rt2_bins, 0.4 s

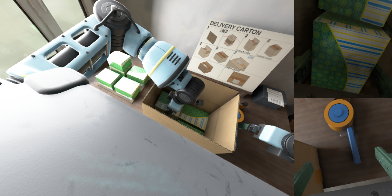R 423 -270 202, 50 -1 -87, -1 -100 0, 110. L 437 56 109, 20 21 -96, -98 0 -21, 100. Base. Head 31 57. Camera 146 36 574, 46 28 -84, 51 -86 0

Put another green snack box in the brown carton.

0 128 128 128 128 128 128 0 128 128 116 128 128 128 37 128 128 128 128 128
